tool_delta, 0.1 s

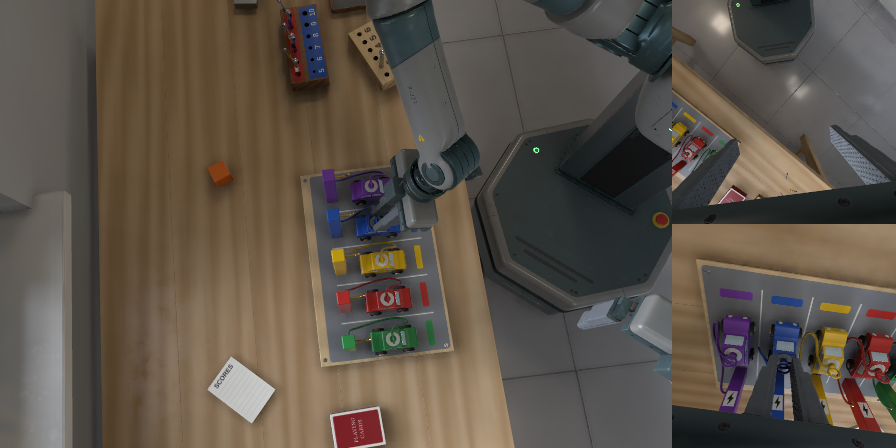R 38 1047 277, -36 93 -9, 12 -5 -99, 18. L 368 819 31, 0 100 0, 84 0 -55, 128. Camera 1925, -4 97 25, 100 4 0

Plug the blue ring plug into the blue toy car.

R502500506500501500482 L500500500
